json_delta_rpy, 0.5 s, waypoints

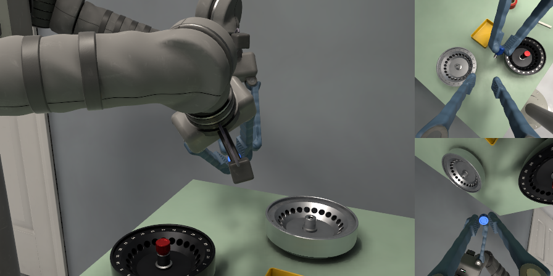R 645 -6 179, -8 74 -67, -68 -53 -50, 20. L 626 83 170, 32 -36 -88, -87 -49 -11, 38. Camera 851 -579 407, -38 87 -31, 92 40 0

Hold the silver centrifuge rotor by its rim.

{"right": {"position": {"x": 26.1, "y": 19.0, "z": -37.4}, "rotation": {"roll": -37.8, "pitch": -3.4, "yaw": 0.1}, "grip": 0.00}, "left": {"position": {"x": 26.1, "y": -8.9, "z": -63.4}, "rotation": {"roll": 32.4, "pitch": -20.3, "yaw": -6.7}}}
